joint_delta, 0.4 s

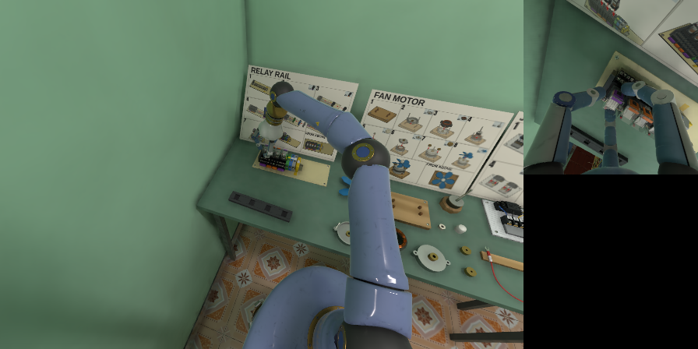R joints -7 70 66 54 128 -75 -37, 577 373 64, -3 20 -98, 1 -98 -20, 30, tips 0 -17 145, 24 12 146, -23 12 146. Torso joints 470. Base. Head 20 53. Camera 10 177 686, 57 21 -80, 35 -94 0

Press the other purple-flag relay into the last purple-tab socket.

R498482509487509474497518t500486501i505504501m495504500 B500500500
